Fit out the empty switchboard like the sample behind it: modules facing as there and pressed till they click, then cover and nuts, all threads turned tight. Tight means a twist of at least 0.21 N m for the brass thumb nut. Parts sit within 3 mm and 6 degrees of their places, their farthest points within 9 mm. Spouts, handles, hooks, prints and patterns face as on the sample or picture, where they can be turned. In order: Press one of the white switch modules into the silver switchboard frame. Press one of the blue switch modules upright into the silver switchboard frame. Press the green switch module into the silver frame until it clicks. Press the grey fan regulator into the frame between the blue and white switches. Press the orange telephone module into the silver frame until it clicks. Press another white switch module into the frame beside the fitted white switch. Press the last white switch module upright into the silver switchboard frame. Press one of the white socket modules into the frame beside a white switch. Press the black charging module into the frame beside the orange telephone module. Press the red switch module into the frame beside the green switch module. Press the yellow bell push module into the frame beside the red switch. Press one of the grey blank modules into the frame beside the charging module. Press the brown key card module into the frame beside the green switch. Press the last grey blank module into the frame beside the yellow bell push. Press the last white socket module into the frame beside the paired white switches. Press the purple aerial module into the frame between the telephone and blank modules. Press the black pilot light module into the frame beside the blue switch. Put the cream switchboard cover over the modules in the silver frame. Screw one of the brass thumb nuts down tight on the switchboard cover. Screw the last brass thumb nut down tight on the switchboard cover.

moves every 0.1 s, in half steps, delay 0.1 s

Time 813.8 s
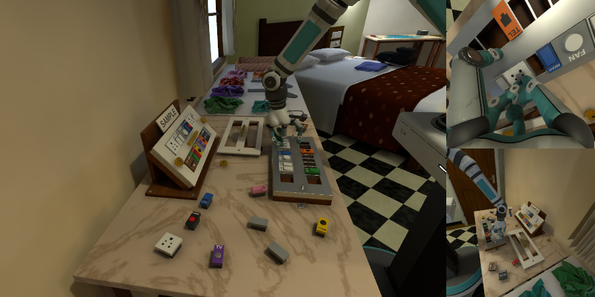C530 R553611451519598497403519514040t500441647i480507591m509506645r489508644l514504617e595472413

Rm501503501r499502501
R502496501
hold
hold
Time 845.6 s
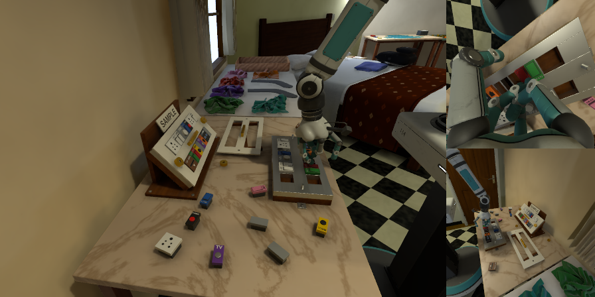C530 R571606414520598497403520513043t500443646i480507590m509513647r491513647l514504617e607458394

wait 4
R497496495500498500500
R491492489502492501500
R473488468501480504500
R457486443500464506500
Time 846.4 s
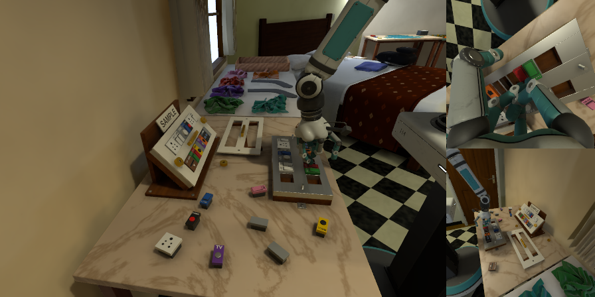C530 R569606413520598498402520510044t500441647i480507590m509513647r491513647l514504617e607458393

R446488415500448508500
R441492395497436510500
R451502383495430511500
R467512379492430512500
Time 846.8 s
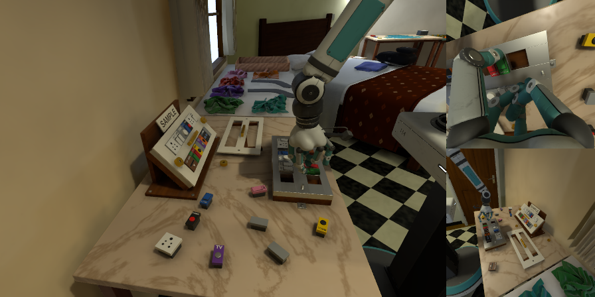C530 R558603396513599504405514473044t500441647i480507590m509513647r491513647l514504617e606457384

R486522376491430510500
R501526374491430510500
R515528384492438508500
R522526402490448506500
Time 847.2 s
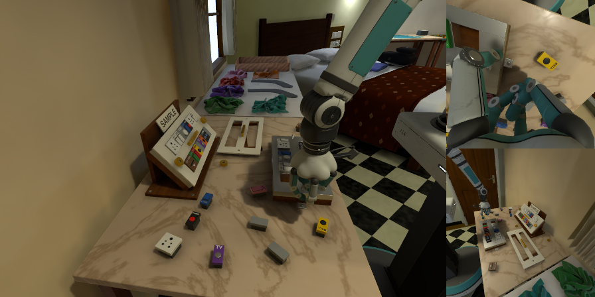C530 R553608368503600504432506427044t500441647i480507590m509513647r491513647l514504617e604458372

R519520437493466504500
R513512468495482503500
R507506489
R504502499498498499500
